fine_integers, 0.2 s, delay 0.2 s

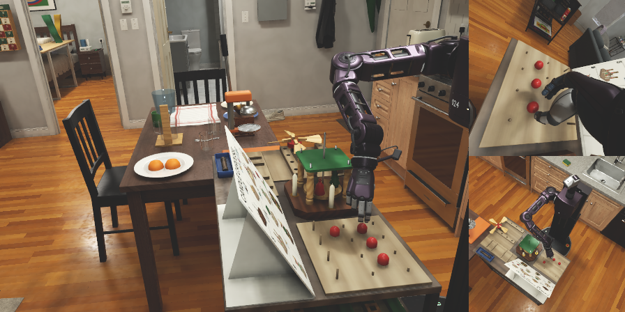R 418 112 72, -6 -13 -99, 42 90 -14, 33, tips 13 16 104, 20 62 105, 6 62 105, -9 34 55, -18 33 50. Base. Camera 792 913 617, -5 -91 -40, -100 8 -5
41796,11226,7182,-6711,-30305,2167,3338,1286,1626,10441,1995,6216,10534,560,6232,10530,-870,3369,5526,-1811,3288,5009,0,0,0

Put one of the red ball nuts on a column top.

42061,10951,3985,-6708,-30305,2168,3323,1296,1617,10442,1993,6220,10532,555,6192,10525,-874,3369,5524,-1786,3290,5023,2,7,1
